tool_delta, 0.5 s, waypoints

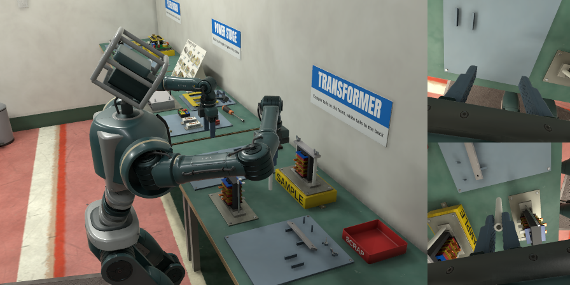R 170 721 1339, 1 100 0, -94 1 -34, 12. L -46 780 1744, 0 100 0, 34 0 -94, 67. Base. Camera 1776, -2 43 90, 100 4 0

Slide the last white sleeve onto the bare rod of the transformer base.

R413586473499500500488 L500500500 B500500500
